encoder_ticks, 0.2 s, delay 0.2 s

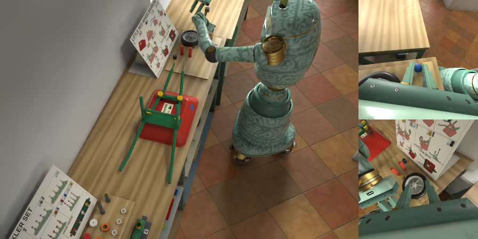R joints 98 53 -93 94 -83 51 -39, 593 -170 999, 33 64 -69, 86 -51 -6, 36. L joints 79 3 -78 71 -102 75 -72, 476 -149 915, -22 -63 -75, -94 33 0, 20. Torso joints 291. Base. Camera 137 1633 2391, 17 -57 -80, -96 -29 0
3162,2647,992,3122,1102,2633,1599,36,2949,2087,1156,2854,886,2903,1224,20,291,0,0,2048

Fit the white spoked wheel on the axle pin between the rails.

2959,2501,1106,2889,1268,2583,1225,36,2969,2090,1163,2868,890,2917,1239,0,291,0,0,2048
